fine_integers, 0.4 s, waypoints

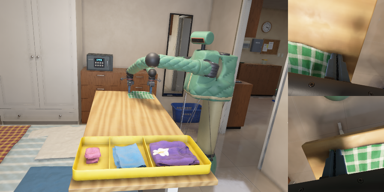R 520 -117 13, 0 0 -100, -3 100 0, 2. L 745 -133 13, 0 0 -100, -5 -100 0, 2. Base. Camera 916 1843 546, -16 -95 -28, -99 15 7
52005,-11669,1329,-408,31387,34,228,74508,-13261,1347,-31392,823,-72,176,0,0,0

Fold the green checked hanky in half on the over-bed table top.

51971,-11617,1476,-405,31414,55,447,74632,-13035,1460,-31381,822,-48,0,0,4,-3
